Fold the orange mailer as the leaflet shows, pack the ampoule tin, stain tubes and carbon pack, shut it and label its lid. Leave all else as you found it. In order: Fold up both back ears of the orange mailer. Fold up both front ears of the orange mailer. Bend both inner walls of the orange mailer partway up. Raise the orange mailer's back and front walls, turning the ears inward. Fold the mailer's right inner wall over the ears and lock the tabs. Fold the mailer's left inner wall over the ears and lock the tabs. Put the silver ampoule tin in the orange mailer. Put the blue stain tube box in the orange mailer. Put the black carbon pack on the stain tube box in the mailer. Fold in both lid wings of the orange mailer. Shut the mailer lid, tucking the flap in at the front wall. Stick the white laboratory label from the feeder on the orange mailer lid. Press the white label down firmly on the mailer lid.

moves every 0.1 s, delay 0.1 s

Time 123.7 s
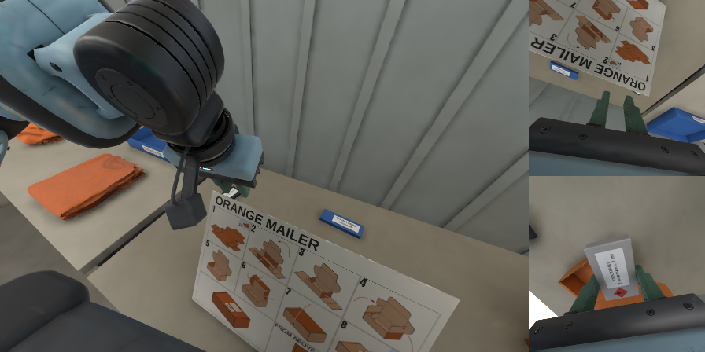C540 R639582233505600507419501559057e626551157 L487556311511593536404500529025e407515311

R549529489501484499500e496500494
R553529507503487499500e509501512
R555526519505489499500e516499522
R555525524505490499500e520498529
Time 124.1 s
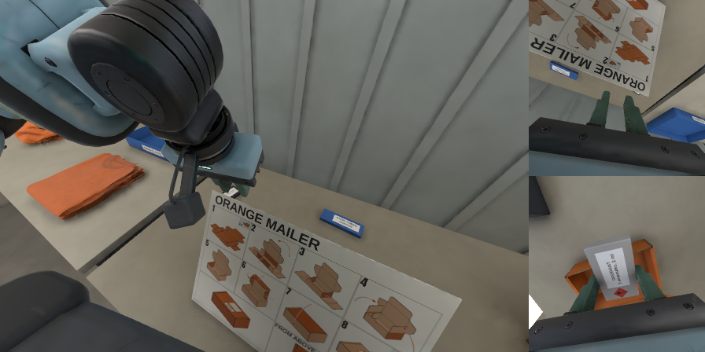C540 R658594225504600508408501539057e623550153 L487556311511593536404500529025e407515311

R551523523505491498500e520498531
R532513516504494498500
R511504507
hold
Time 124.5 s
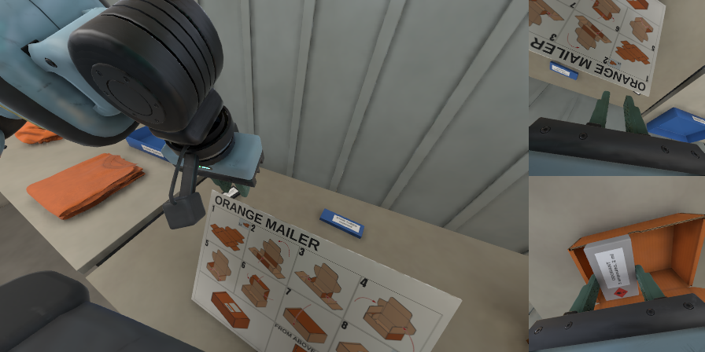C540 R678603233504599515404500527057e630549163 L487556311511593536404500529025e407515310

hold
hold
hold
R501499501
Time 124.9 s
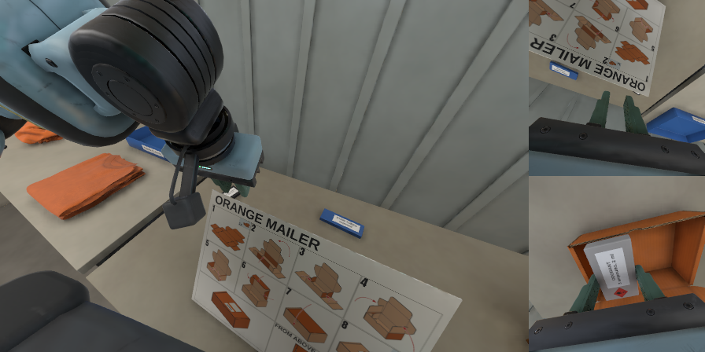C540 R678603234504599516404500527057e630549163 L487556311511593536404500529025e407515311

R501499502
hold
hold
hold
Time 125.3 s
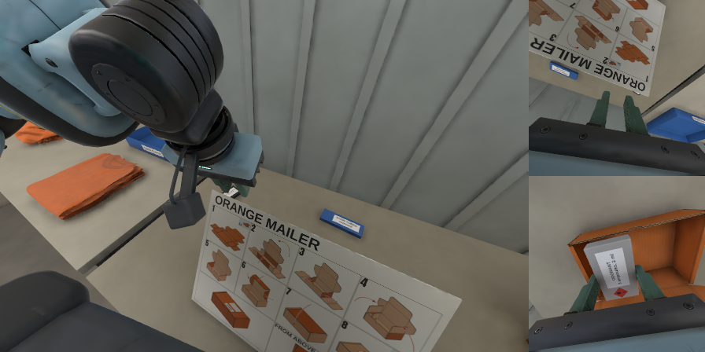C540 R678603234504599516404500527057e630549164 L487556311511593536404500529025e407515311

R503512514
R506526526
R505538522
R502542509500501500500
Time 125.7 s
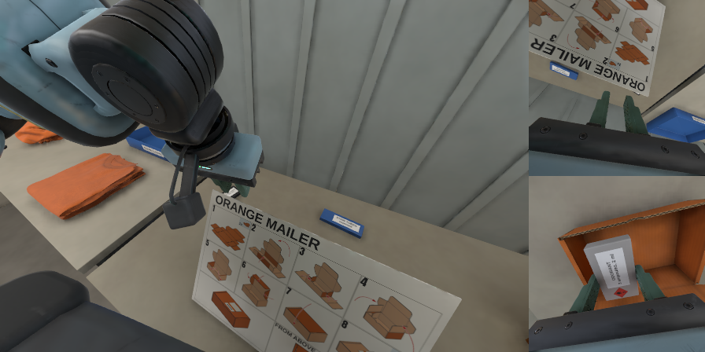C540 R680608240504599516404500527057e633548169 L487556311511593536404500529025e407515311

R500540501
R501535501
R501527503
R501520504500500500511
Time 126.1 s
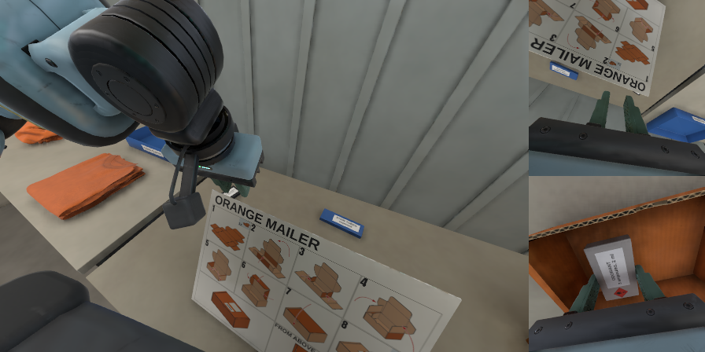C540 R681625243504599516404500528057e635548175 L487556311511593536404500529025e407515311

R501510502
R500503500
hold
hold
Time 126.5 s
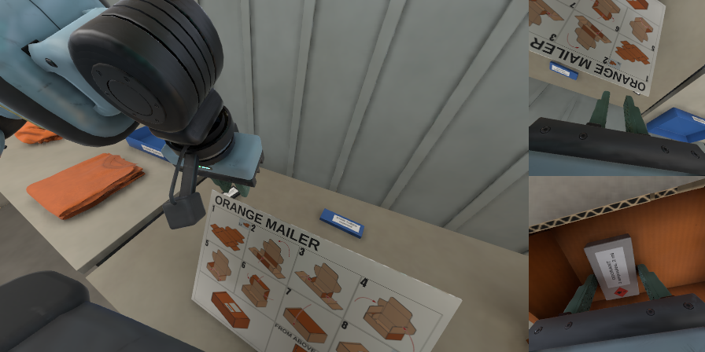C540 R681630244504599516404500528068e636548178 L487556311511593536404500529025e407515311

hold
hold
hold
R500500499
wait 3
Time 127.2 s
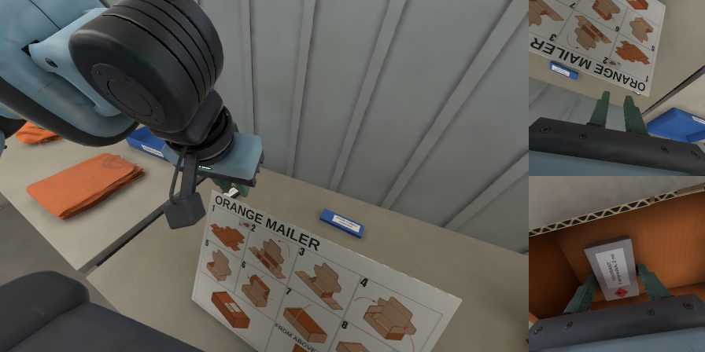C540 R681630243504599516404500528068e636548177 L487556311511593536404500529025e407515311

R499472498
R497445495e491500478
R492434488e488503472
R484440486500499500500
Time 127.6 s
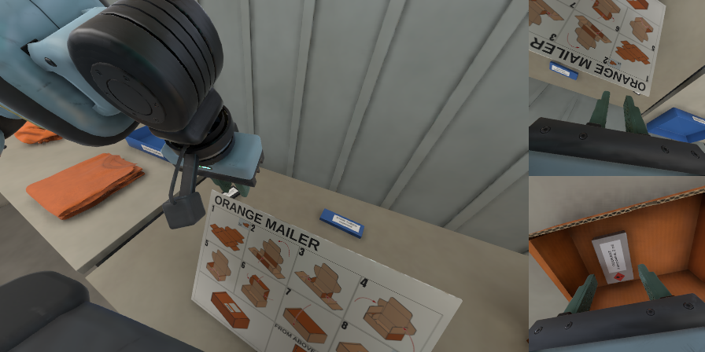C540 R680615242504599516404500528068e634547172 L487555311511593536404500529025e407514311

R467453497501498500500
R450467510501497499500
R441474518501497499500e496502490
R439476520501496500500e499503498
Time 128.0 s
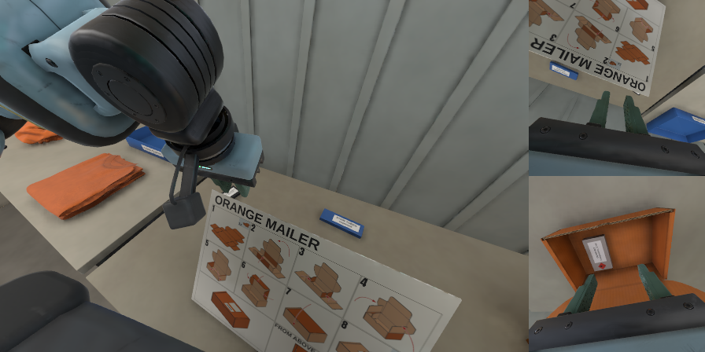C540 R664597242505598518403501525068e630548163 L487556311511593536404500529025e407515311

R439476521502496500500e502501504
R439476521502496500500e506499509
R439477524502495499500
R441478528502494499500
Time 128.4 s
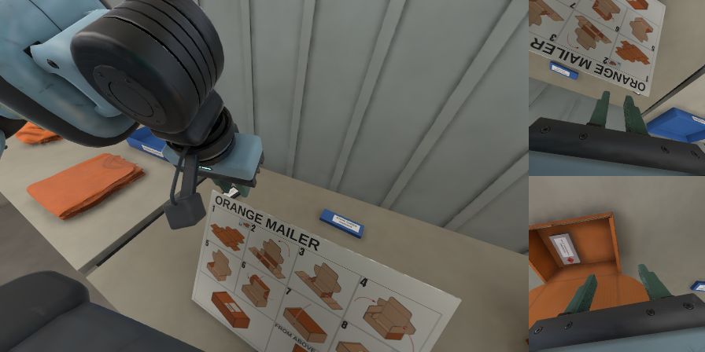C540 R638587251506598520402502519068e630549164 L487556311511593536404500529025e407515311

R445479533503493499500
R449480539504491498504
R453481545504489497500
R456483549504488496500
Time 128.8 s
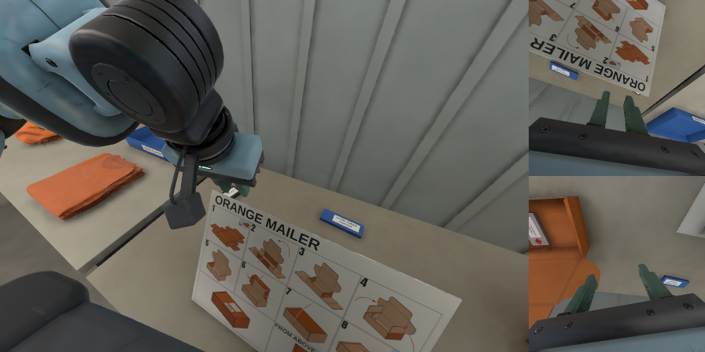C540 R616578266507596526400505508072e636545179 L487556311511593536404500529025e407515311

R459488552503486496500e505483566
R462495554502484497500e499483566 Le500502501
R465507555499482497500
R469519554496480497500
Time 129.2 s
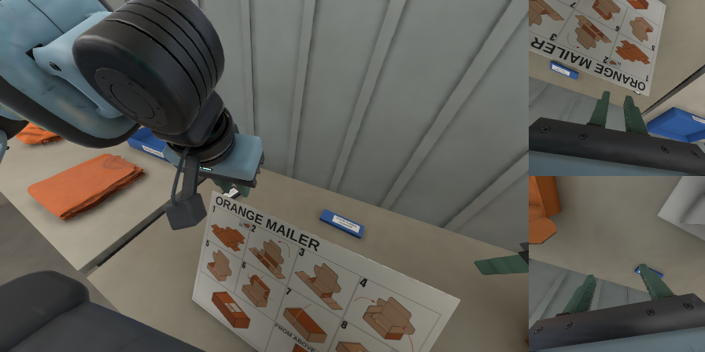C540 R599575289506595530401510486072e639538208 L487556311511593536404500529025e407515311

R474527553494478498500
R477535551492477498500
R479538550491477498500e476508556
R479537550491477498503e470509556
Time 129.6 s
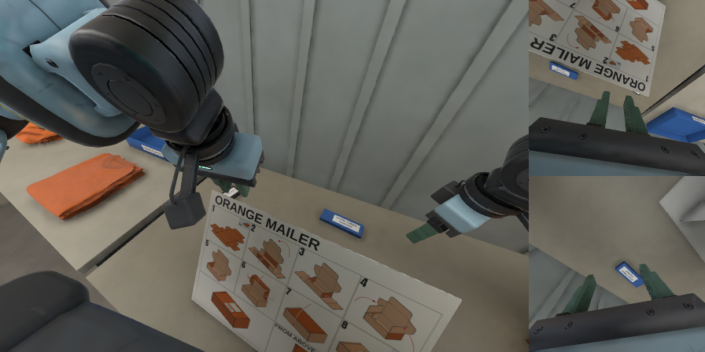C540 R586588314500598519414510451072e630539241 L487556311511593536404500529025e407515311

R479537550492477498500e465512554
R480537550492477498500
R482534547492478497500
R483533544492480497500
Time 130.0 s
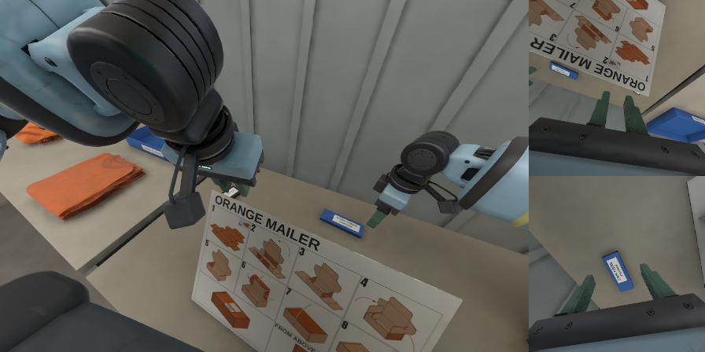C540 R578602333499600507432504427075e617543259 L487555311511593536404500529025e408515311

R488524531495486498500
R495511514
hold
hold
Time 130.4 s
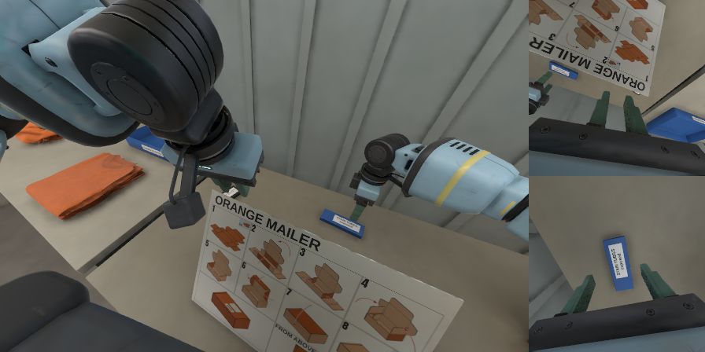C540 R573609343500600500445500416075e602548272 L487555311511593536404500529025e408515311

hold
hold
hold
R502500500
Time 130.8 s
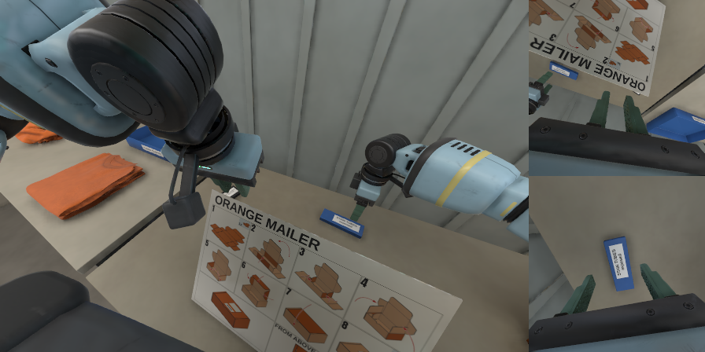C540 R574609343500600501445501417075e602548272 L487556311511593536404500529025e408515311

hold
hold
hold
R492517505500500500497
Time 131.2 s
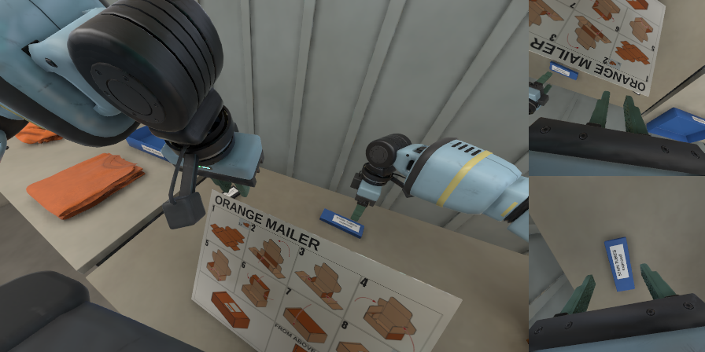C540 R574609343500600501445501417075e602548272 L487556311511593536404500529025e407515311

R484533508
R484540508500500500497e480518511
R489535506500500500500
R494530503500500500497
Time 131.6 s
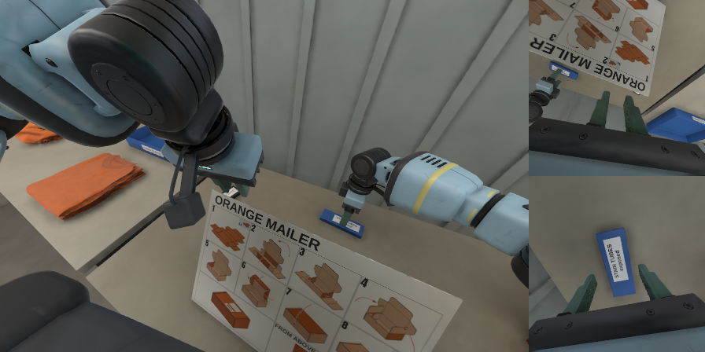C540 R569622346500600501445501417070e597554275 L487556311511593536404500529025e408515311

R498526501
R500515500501500500497
hold
R500500500500500500500
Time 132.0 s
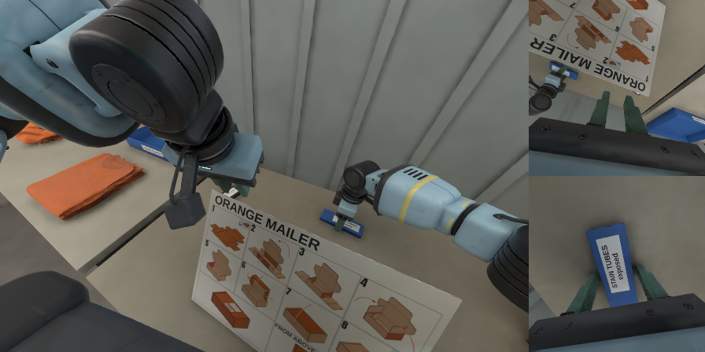C540 R568631347500600501445501417064e593559276 L487556311511593536404500529025e407515311

R500500500500500500497
hold
R501500500500500500497
hold
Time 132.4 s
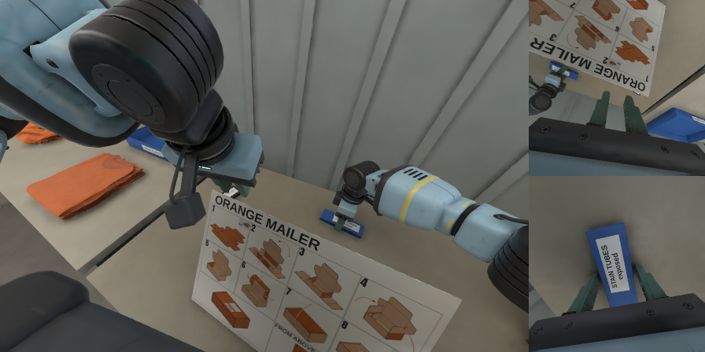C540 R568631347500600501445501417058e593559276 L487556311511593536404500529025e407515311

R500500500500500500497
hold
R500500500500500500497
hold
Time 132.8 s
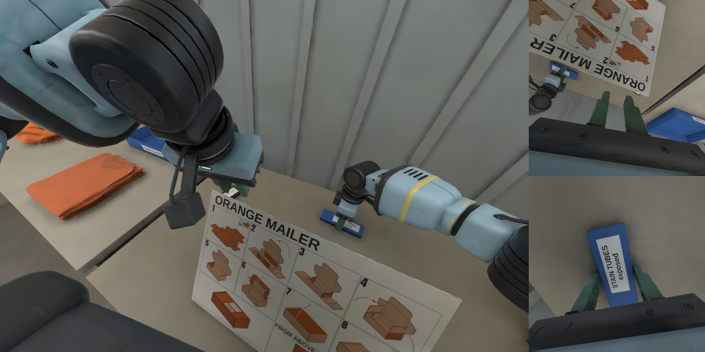C540 R568631347500600501445501417052e593559276 L487556311511593536404500529025e407515311

R500500500500500500497
hold
R500500500500500500497
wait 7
R501473497
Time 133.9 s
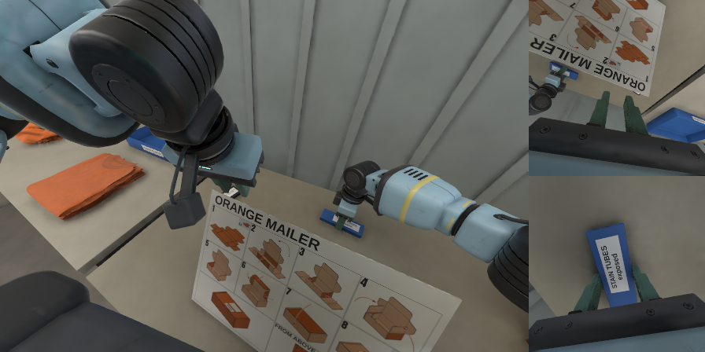C540 R568631347500600501445501417049e593559276 L487556311511593536404500529025e407515311

R503448492
R510440481500502500500e530466486
R516449468499504500500e537469478
R521453461499504501500e541473471
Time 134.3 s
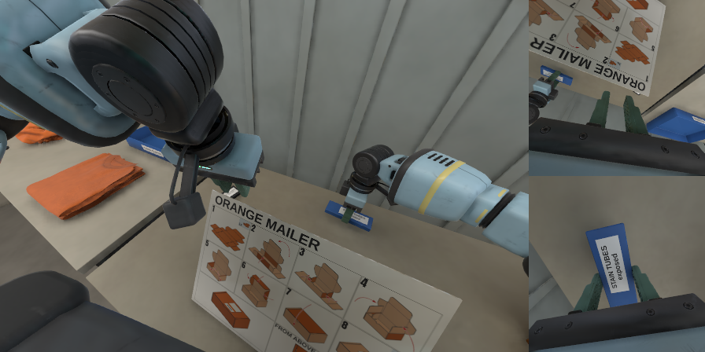C540 R570615343500600501444501417049e601551273 L487556311511593536404500529025e408515311

R522457458498504501500
R523457457498505500500
R522456456499505500500
R522457456499504500500
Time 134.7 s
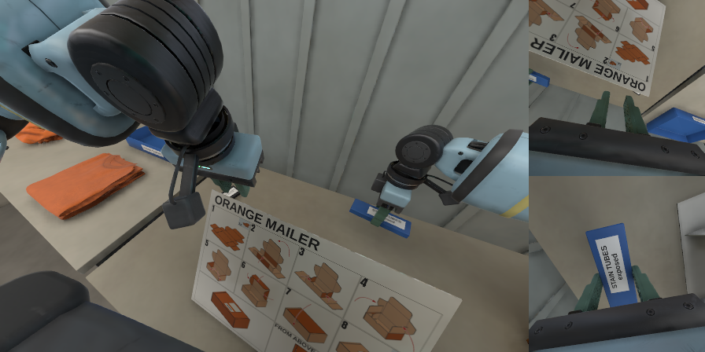C540 R578595326500600500439500421049e617540259 L487556311511593536404500529025e407515311

R522457457499504501500e525481462
R523457457498505501500e522482462
R523457456498505500500e518484462
R523459456499505500500
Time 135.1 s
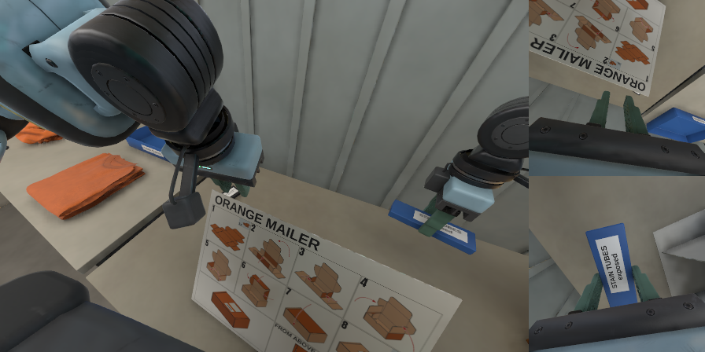C540 R588577307499600500434499425049e628533243 L487556311511593536404500529025e407515311

R524462455499506500500
R528471452500510500500
R531485449501515500500
R534502448503519501500
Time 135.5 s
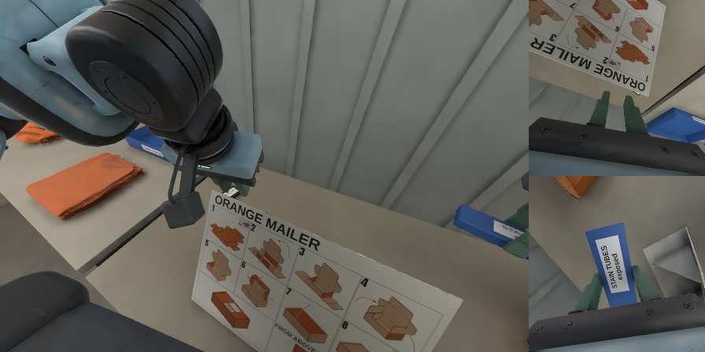C540 R598561287500600500427499432049e635530224 L487555311511593536404501529025e408515311

R535515450504522500500
R535524451504523500500
R534527454503524500500
R535529457503524500500
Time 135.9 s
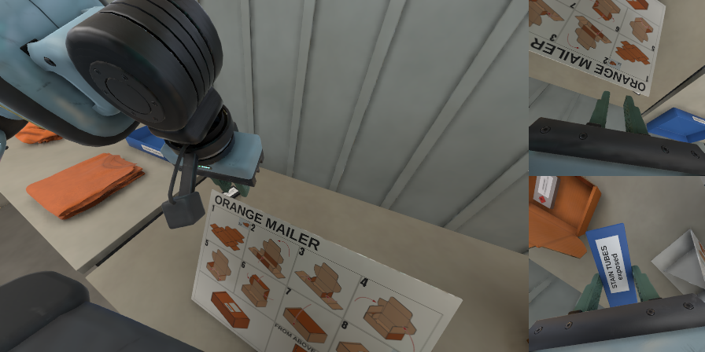C540 R613566266500600505409502458049e639538196 L487555311511593536404500529025e407515311

R537531460502523500500
R541534467501522501500e484518452 Le500499500
R545537474499521501500
R547538481497519501500
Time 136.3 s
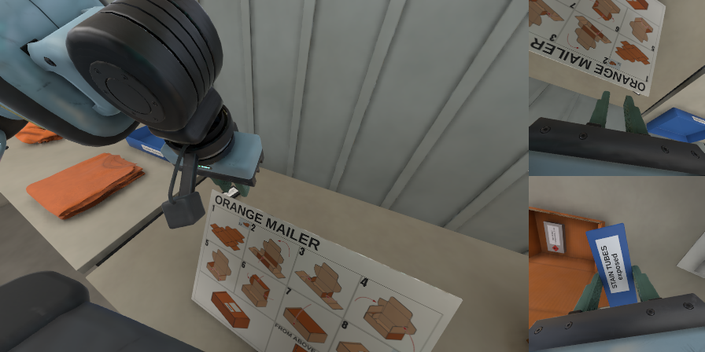C540 R629580249502600508400502491049e634547171 L487555311511593536404500529025e408515311

R548540485496518501500
R549539488496517502500
R546537489496516502500e501500505
R529523494497510500500e501503505
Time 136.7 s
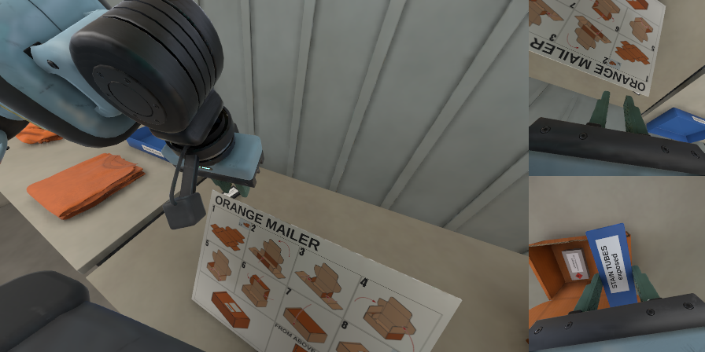C540 R649597241500600503402500519049e631549165 L487556311511593536404500529025e407515311

R511508499e501502502
R501499502
R499500501500500500500
R500502503
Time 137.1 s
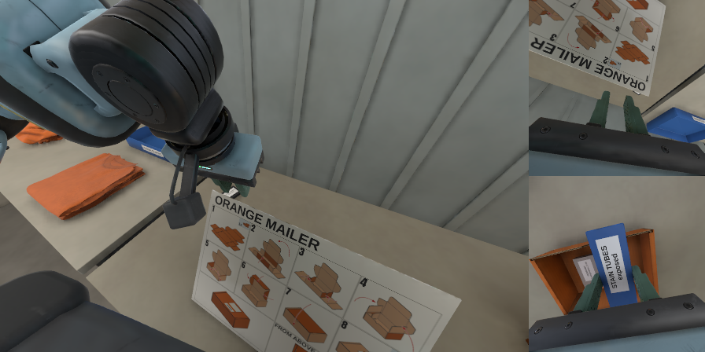C540 R657603239500600500404500528049e632549167 L487556311511593536404500529025e408515311

R503514514500499500500
R505527524
R504538519500499500500
R502542508
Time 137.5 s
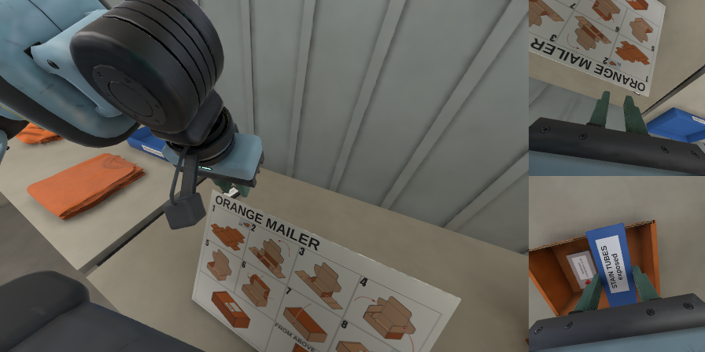C540 R658609245500600500404500527049e634548172 L487556311511593536404500529025e408515311

R501540502
R500534502
R500527504
R501520504500500500512
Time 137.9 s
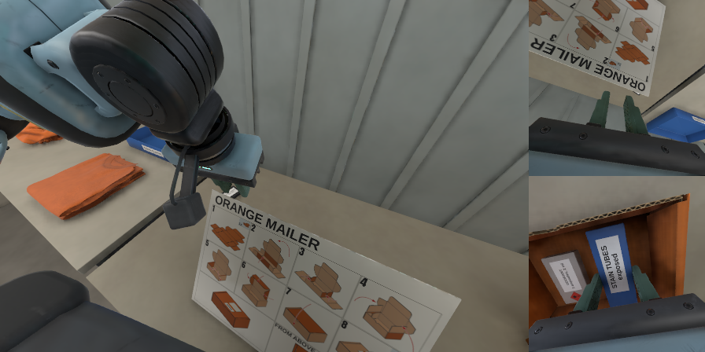C540 R659626247500600500404500527049e636548178 L487556311511593536404500529025e407515311

R501511502
R500503500
hold
hold
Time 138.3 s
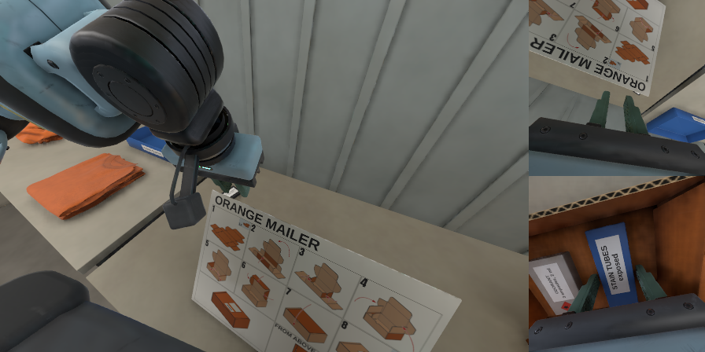C540 R659632248500600500404500527061e637548180 L487556311511593536404500529025e407515311

hold
R500473499 L490502524496505502510
R499446496 L481504548493509504521
R497434489e490502474 L475507559491510505500
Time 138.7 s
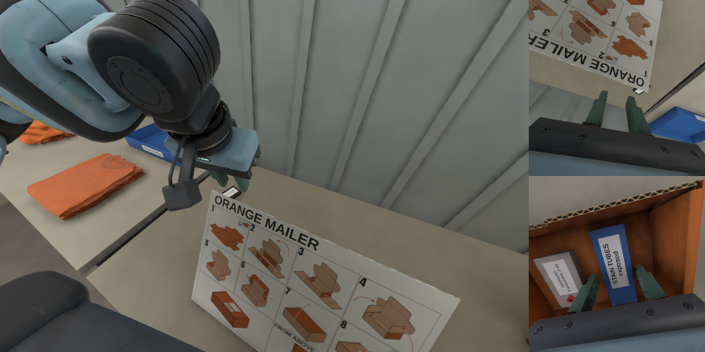C540 R659624248500600501404500527061e636548179 L484556318511594532406500533039e405517311

R496440484e491505476 L475510558492511505510
R498464487 L478518555492511505500
R500487494 L480528552493510504507
R500499499 L482540547494509504500e499519504
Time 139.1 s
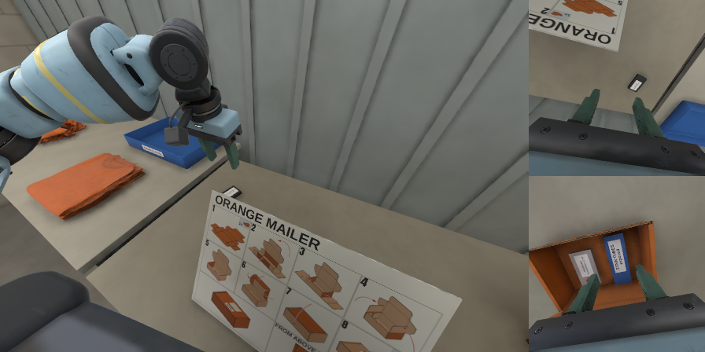C540 R658604243500600501404500527061e633549170 L474562342508598518412499548062e399526311

L483547541495508504506e503519505
L486551536495507503500e504521505
L487554534495506503507e507523506
L488554534496506503500e513520508
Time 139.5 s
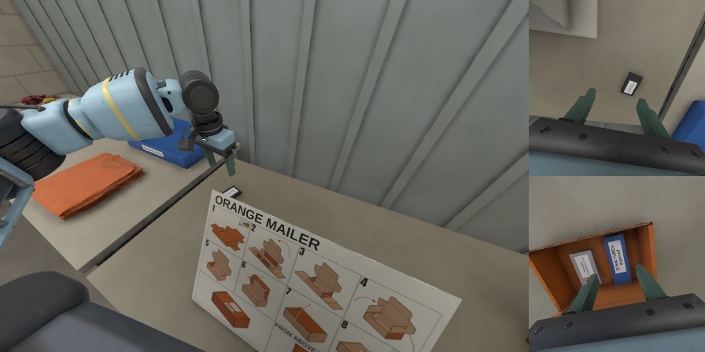C540 R658604243500600501404500527061e633549170 L467583359505599509418499557075e400536313

L487556534496506503506
L488553534496507502500
L488551531496506502500
L493532519498504502500
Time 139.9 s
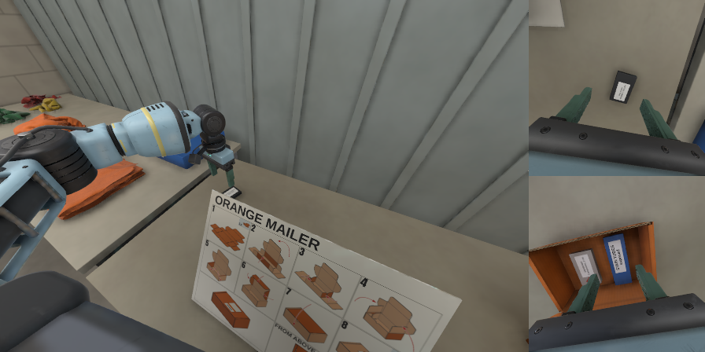C540 R657604243500600500404500527061e633549170 L461605373502600501424500565081e406545317

L498511507
L501500501
hold
hold
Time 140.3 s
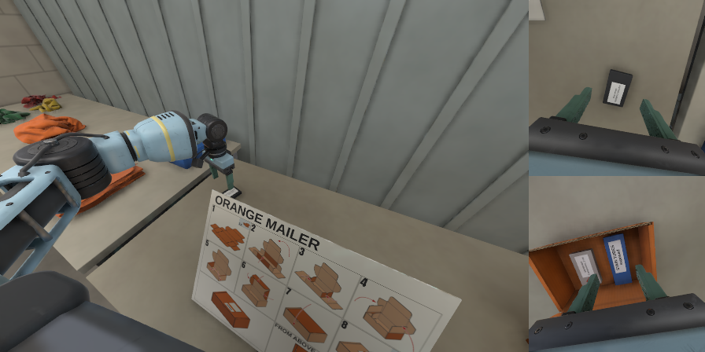C540 R657604243500600501404500527061e633549170 L460611377500600500425500567081e411549318

hold
L504516507500501500497
L508532512500502500500
L508539512499502500497
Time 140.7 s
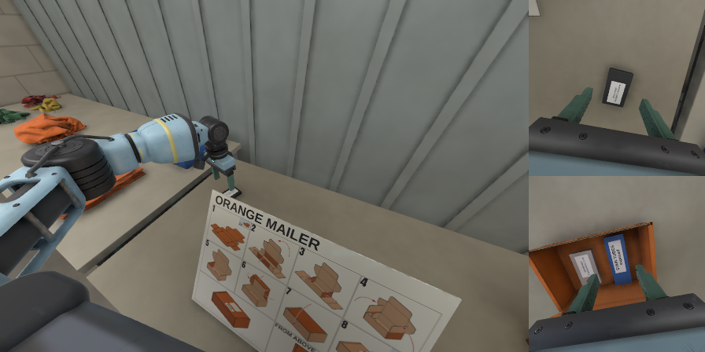C540 R658604243500600501404500527061e633549170 L461615379500600500426500567078e412550319

L506535509e518515502
L503530504501501500497e512512501
L501524501501501500500e507511500
L500514501500500500497
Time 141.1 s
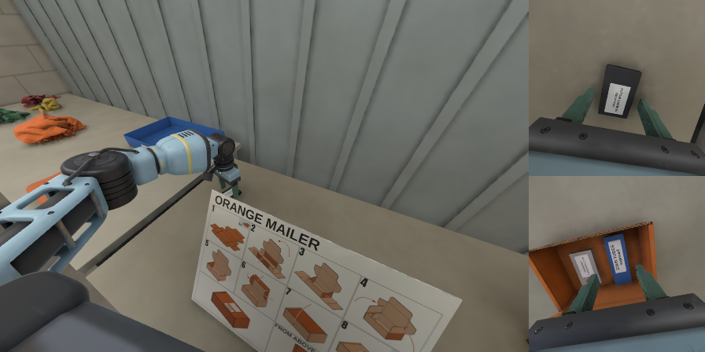C540 R657604243500600501404500527061e633549170 L463630381500600500428500569073e420557320

L500506500500500500500
hold
L500499500500500500497
hold
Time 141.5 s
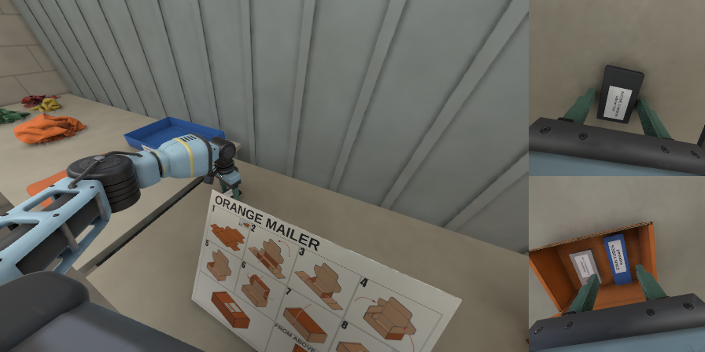C540 R657604243500600500404500527061e633549170 L463632381500600500428500569067e421559319

L500500500500500500497
hold
L500500500500500500497
hold
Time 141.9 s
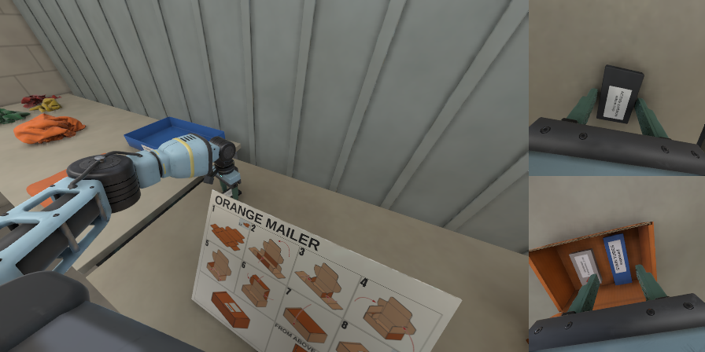C540 R657604243500600500404500527061e633549170 L463632381500600500428500569061e422559319

L500500500500500500497
hold
L500500500500500500497
hold
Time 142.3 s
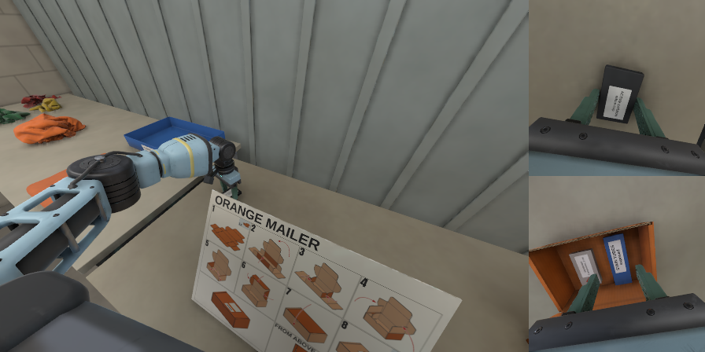C540 R657604243500600500404500527061e633549170 L463632382500600500428500569055e422559319

L500500500500500500497
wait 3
L501475498
L503451495500498500500
L510442486501496500500
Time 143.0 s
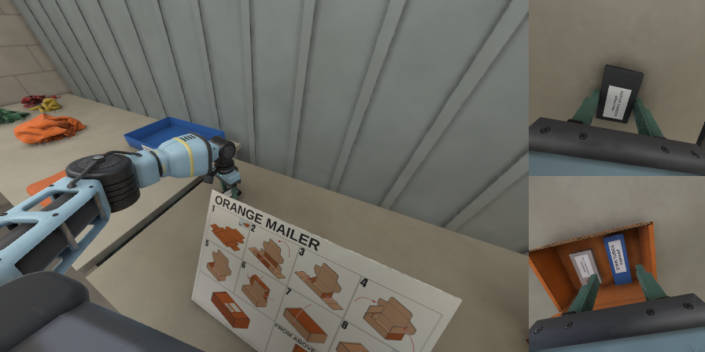C540 R657604243500600500404500527061e633549170 L463629381500600500428500569055e420558319

L518450475500494500500e487474499
L523455469499492500500e490475498
L525458465499490500500e494478499
L526460463499490500500e499481500
